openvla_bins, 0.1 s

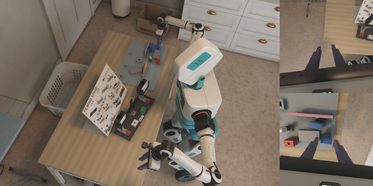R 167 -431 2336, -2 56 83, 37 -77 52, 57. L 7 368 1440, -45 47 76, 11 -82 56, 39. Base. Camera 1780, 2 -56 -83

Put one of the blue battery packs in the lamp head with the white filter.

128 129 128 127 129 128 35 128 128 128 128 128 128 77 128 128 128
